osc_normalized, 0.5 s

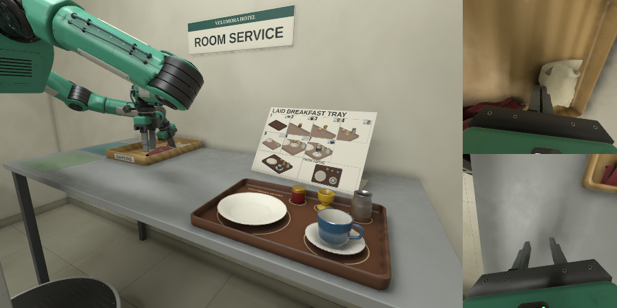R 372 -268 126, -1 0 -100, 94 34 -1, 39. L 747 -22 29, 42 0 -91, 91 -3 42, 2. Base. Camera -242 -993 335, 83 49 -25, 51 -86 0

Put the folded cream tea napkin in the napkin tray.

[0.000, 0.000, 0.000, 0.000, 0.000, 0.000, 0.28, 0.001, 0.004, -0.002, 0.000, 0.000, 0.000, 1.00, 0.000, 0.000, 0.000]
